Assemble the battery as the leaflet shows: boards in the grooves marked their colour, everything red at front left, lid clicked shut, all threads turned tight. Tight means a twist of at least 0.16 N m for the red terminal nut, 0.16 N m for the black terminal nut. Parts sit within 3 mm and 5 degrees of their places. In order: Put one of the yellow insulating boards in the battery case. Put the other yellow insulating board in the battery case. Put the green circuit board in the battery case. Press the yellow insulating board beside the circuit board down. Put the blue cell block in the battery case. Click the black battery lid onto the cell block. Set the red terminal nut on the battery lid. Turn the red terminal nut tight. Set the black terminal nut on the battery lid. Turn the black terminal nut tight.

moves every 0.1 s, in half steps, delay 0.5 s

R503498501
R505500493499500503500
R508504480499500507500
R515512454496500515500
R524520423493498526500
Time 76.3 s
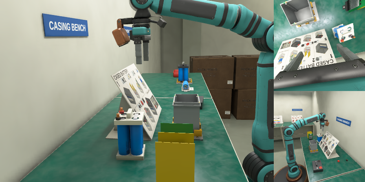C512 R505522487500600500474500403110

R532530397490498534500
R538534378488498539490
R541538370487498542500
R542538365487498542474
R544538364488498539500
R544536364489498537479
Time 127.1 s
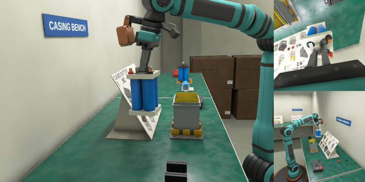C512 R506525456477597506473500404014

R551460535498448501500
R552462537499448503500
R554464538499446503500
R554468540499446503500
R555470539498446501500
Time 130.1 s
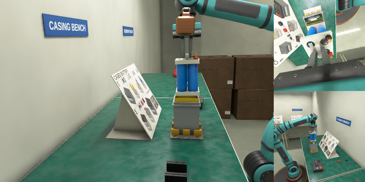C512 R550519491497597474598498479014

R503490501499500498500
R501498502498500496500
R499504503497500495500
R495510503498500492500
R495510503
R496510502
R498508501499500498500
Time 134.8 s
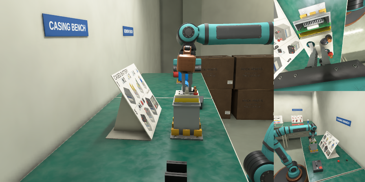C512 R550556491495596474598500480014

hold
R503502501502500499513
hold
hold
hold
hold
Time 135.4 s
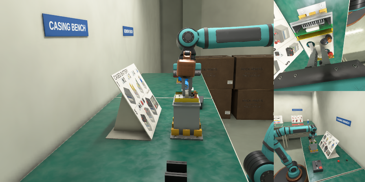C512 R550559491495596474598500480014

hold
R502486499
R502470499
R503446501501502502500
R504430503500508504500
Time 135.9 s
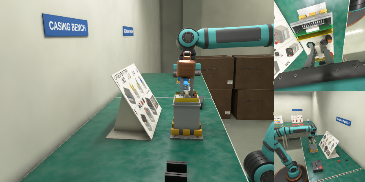C512 R550559491495597475598500480027

R507432510503518510500
R511446517503528514500
R515462526505538520500
R517472530506544521503
R519478533504546522500
R519484538504548522500
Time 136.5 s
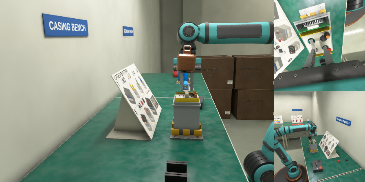C512 R550551492493597475597501477027

R518486540502548521500
R519488542502550521505
R518488545501550520500
R518492545500550518500
R517494547499550516500
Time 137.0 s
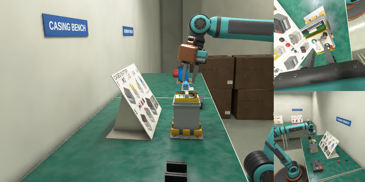C512 R553545497474595483586514451030

R518496549496550515500
R518498549496552515500
R520500550494552514503
R520502550493552513500
R520504550493552513500
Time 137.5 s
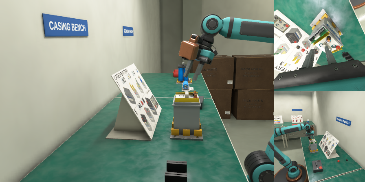C512 R556543506459591494563524426035

R520506550492552511500
R519508551492550511500
R520508553490550512500
R521510552489550510500
R521512552489552510500
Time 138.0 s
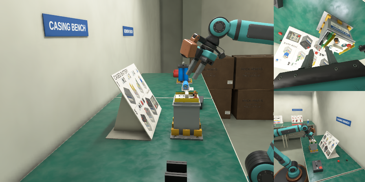C512 R560543515451587506532524408038

R521514552489552510500
R521514552491552509500
R522514554489552510500
R522516554491552509500
R524518553489552510500
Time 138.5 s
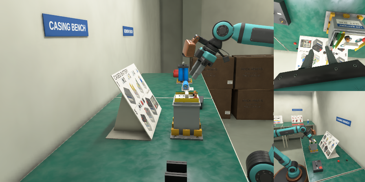C512 R564545525448584517498518402038

R524520553491552509500
R524520553491552509500
R522522554491552509500
R523522556491552509500
R523524556493552508500
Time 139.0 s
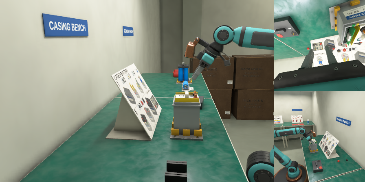C512 R568549535451582528464510407038

R524524557493552508500
R524526557495552507500
R524526557495552507500
R524528557496552506500
R523530560498552505500
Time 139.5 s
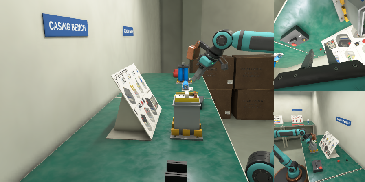C512 R572553546457582539434501425038

R523532560499554503500
R521532561501554502500
R521534561502554499500
R519536560502552499500
R516536559504552498500
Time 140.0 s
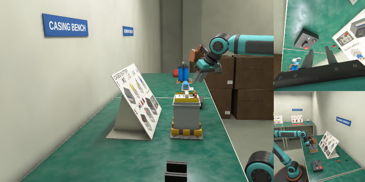C512 R577558557468582548412494452038

R513536558504552496500
R511536557506554495500
R508536556507552492500
R503534552509552491500
R502532548509548491500
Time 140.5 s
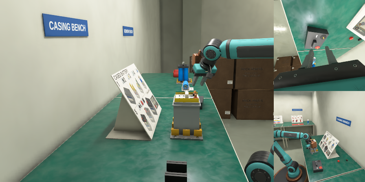C512 R580565568486581557401494485038

R501526538509540491500
R500518527505528493500
R501510515504516496500
hold
hold
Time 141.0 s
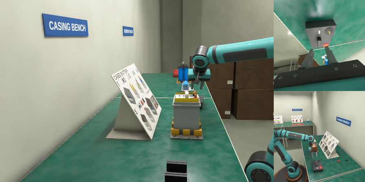C512 R582572579510579561402498520038

hold
hold
R505504506
R507510514
R512522530
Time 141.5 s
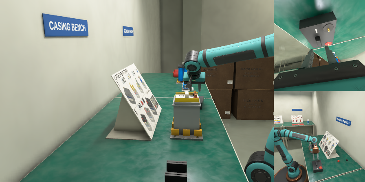C512 R581575582521576561405500532038

R515532539
R514538538
R512540528
R507536514
R505532506500500500500
R503524501
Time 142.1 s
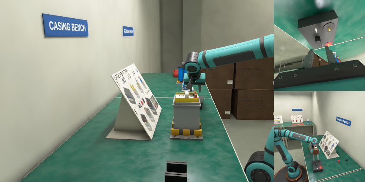C512 R583577586521576561405500532038

R502518499
hold
hold
hold
hold
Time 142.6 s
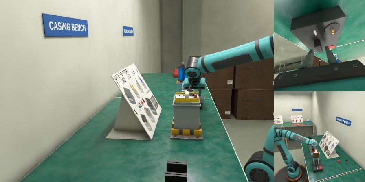C512 R584584589521577561405500532038

R502498499500500500462
hold
hold
hold
hold
hold
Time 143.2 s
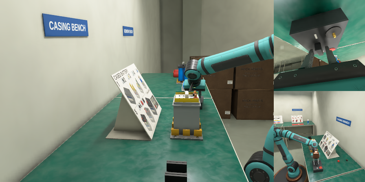C512 R584586589521577561405500532038

R502482499
R502466499
R497440495500494500500
R494426487500488500500
R486422476501474502500
R481430462501464502500
R475440454501454502500
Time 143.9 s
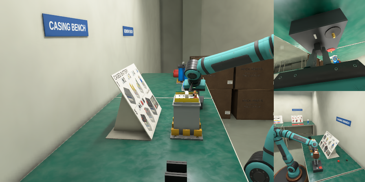C512 R584584589521577561405500532018

R471446450500448500500
R468448449500446500500
R468448449500446500500
R467448447501446502500
R467448447499446503500
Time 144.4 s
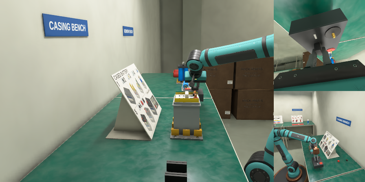C512 R581572585511577563401500516018

R467450447499446503500
R468450449499446503500
R468450449500446500500
R469450446500446500500
R469450446500446500500
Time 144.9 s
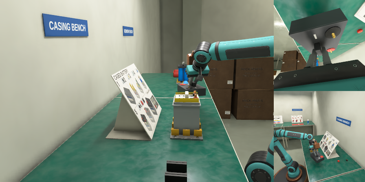C512 R575562575488577563402501481018

R469452446499444503500
R469454446499444503500
R471456445499446503500
R471456445501446502500
R472456444500446500500
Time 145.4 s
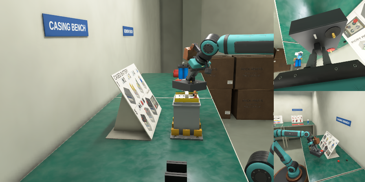C512 R569553565467577555415501447018

R472458444500446500500
R474460444498446501500
R474464444498446501500
R476466443498446501500
R478468442498446501500
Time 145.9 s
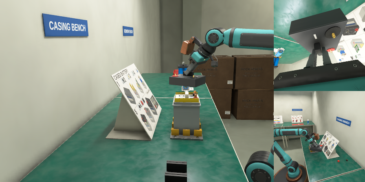C512 R563545554449577540439501421018

R478470442498446501500
R480474441498444501500
R480478441498444501500
R481480440498444501500
R483484439498446501500
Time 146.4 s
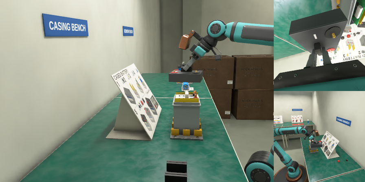C512 R558538543439577519471501404018

R484484441498446501500
R486486440498446501500
R487490442498446501500
R487494442498446501500
R488496444497446499500
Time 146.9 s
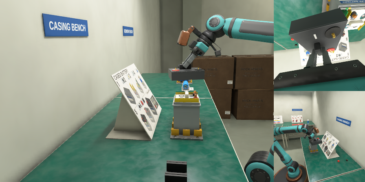C512 R555534532436577496507501400018

R489498443497446499500
R490498445499446498500
R491502446498446501500
R491502446498446501500
R492504448498446501500
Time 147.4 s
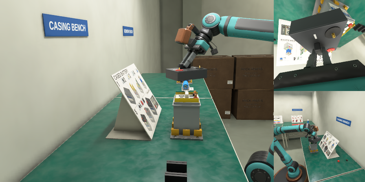C512 R552532520441577474541501409018

R492506448499444498500
R492506448499444498500
R493508450499444498500
R493508450497446499500
R494510452497448499500
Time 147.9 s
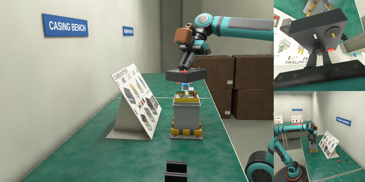C512 R550532509454576455570501429018

R493512454497450499500
R495514462498456501500
R497518472500466500500
R500520482500478500500
R502522490
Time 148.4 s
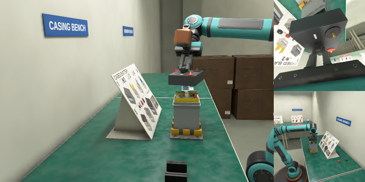C512 R548534500473577442591500458018

R502520495
R501516497
hold
hold
hold
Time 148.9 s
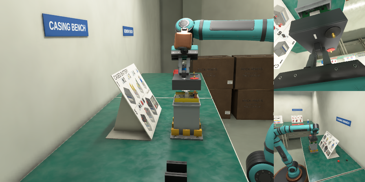C512 R548538494486577437598501479018

R503498501
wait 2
R503502501
R502508499
R502522499
R504532498
R504540500
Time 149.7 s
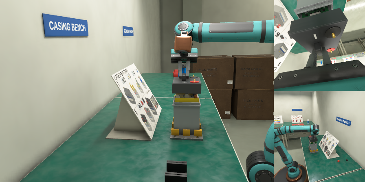C512 R547540494487577437598500480018

R504540500
R503534501
R502528499
R502520499
R502512499
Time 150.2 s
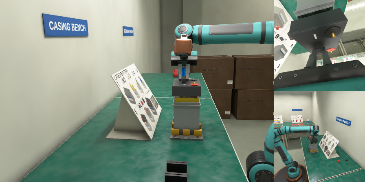C512 R547545494487577437598500480018

R503506501
hold
hold
hold
R502500499
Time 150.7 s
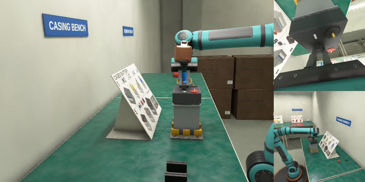C512 R547551494487577437598500480018

R502502499
R502506499
R503510501
R503512501
R503516501500500500500
R502518499
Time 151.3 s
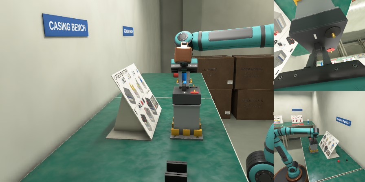C512 R547551494487577437598500480018

R504518500
hold
R504514498
hold
hold
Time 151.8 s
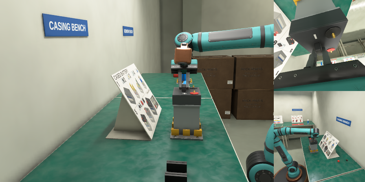C512 R547552494487576437598500480018

hold
R504508498
R504506498
R504502498
R504496498
R504494498
R504492498
hold
hold
R504492498500498500514
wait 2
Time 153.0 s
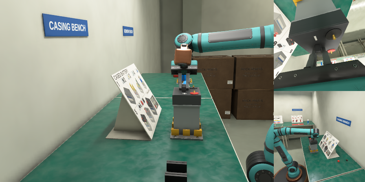C512 R547553494487576437598500480018

hold
hold
hold
hold
R503484501
R501468502500502500500
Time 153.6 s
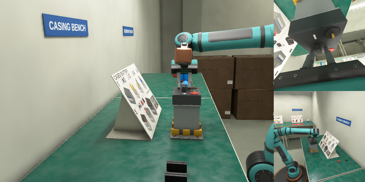C512 R548552494487576436598500480032

R501446511502504499500
R496432524504508498500
R491436558506516495500
R483452596510524493500
R476470628513532489500
R473482648516538488500
R472486655518540487500
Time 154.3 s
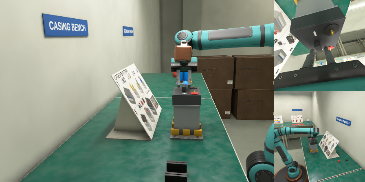C512 R547547495487576437598500479032

R472490659518542487500
R472494659518540487500
R470500660516540488503
R467510659514540488500
R465516658513540491506
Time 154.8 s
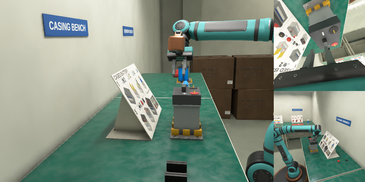C512 R543540515481581445593496462032

R464522656512540492500
R464528656512540492503
R462534653510538493500
R463540650509538491504
R461548647509534491500
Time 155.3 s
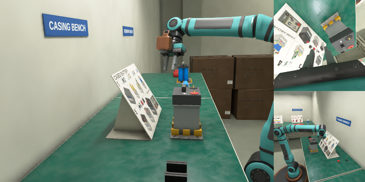C512 R537539545475588459579494439032

R462556644508534489500
R461566638507530487500
R461574633506526486500
R457586620508520480500
R453598604511514477500
